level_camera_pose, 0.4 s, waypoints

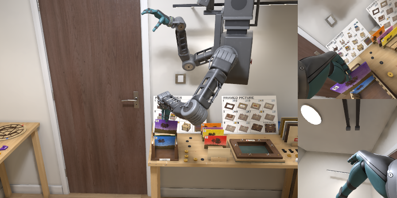R 0 113 1650, -77 34 -54, -47 -88 11, 96, tips 15 -12 123, 21 106 124, 4 106 125, -13 107 122. L 98 743 1597, -7 100 4, -16 3 -99, 1, tips 15 -39 125, 21 -55 126, 4 -54 125, -13 -53 121. Base. Camera 992, -1 35 94, 100 3 0
R500528662423534446453412511096t500500500i500500500m500500500r500500500 L524686649493600504484503401001t500500500i500500500m500500500r500500500 B500500500

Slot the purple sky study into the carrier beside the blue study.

L522694649492600504484503401000t500495498i500502499m500502499r500501500
